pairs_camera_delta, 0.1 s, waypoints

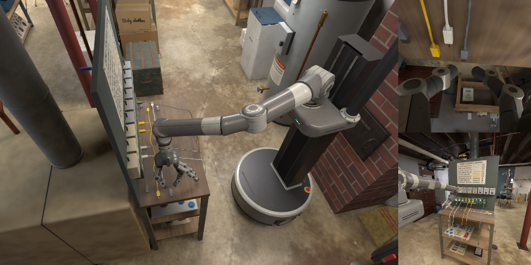R -139 243 1185, 8 94 34, 97 -16 19, 24, tips 0 -24 176, 30 124 157, 0 23 178, -30 124 157. Base. Camera 1919, 3 -63 -77

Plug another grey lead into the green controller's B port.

position x=+1 y=+4 z=+5 rotation rx=-0.3 ry=+0.5 rz=+0.2 grip=-1 thumb thumb_x=+0 thumb_y=+1 thumb_z=+0 index index_x=+0 index_y=+0 index_z=+0 middle middle_x=+0 middle_y=+0 middle_z=+0 ring ring_x=+0 ring_y=-1 ring_z=+1 | base forward=+0 left=+0 turn_left=+0.0
